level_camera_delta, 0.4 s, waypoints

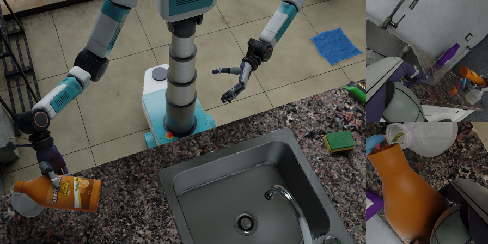R -349 1168 396, 53 3 -85, -15 99 -6, 54, tips 16 13 123, 22 82 123, 4 82 123, -12 81 119, -28 74 107. L 167 1221 825, -96 14 -24, -24 0 97, 93, tips 15 10 122, 21 -104 119, 4 -105 123, -13 -106 120, -28 -101 99. Camera 2249, 2 88 48, 100 -2 0

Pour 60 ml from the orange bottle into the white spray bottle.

R500498501500500500485t505550478i499465493m500478495r500493499l501495500 L500500501t500499500i500500500m500500500r500500500l500500500
